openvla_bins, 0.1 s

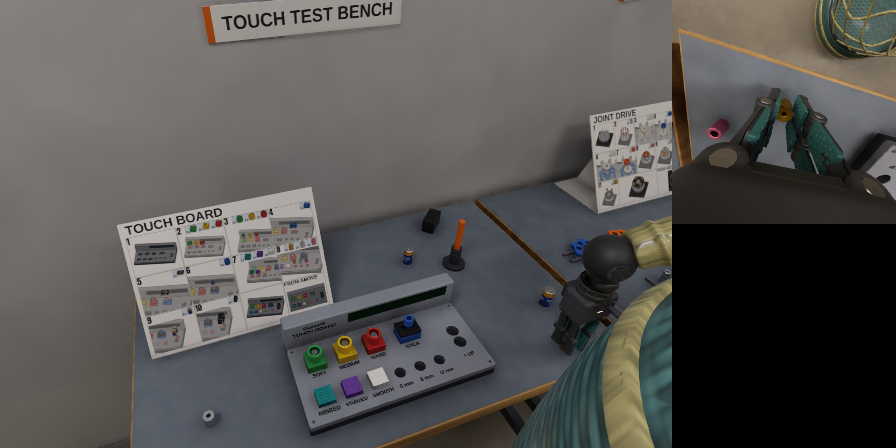R 495 244 906, 2 79 61, -95 22 -25, 18. Base. Camera 799, -1 -79 -61

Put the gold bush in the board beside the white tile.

111 125 122 128 128 128 1 128 128 128
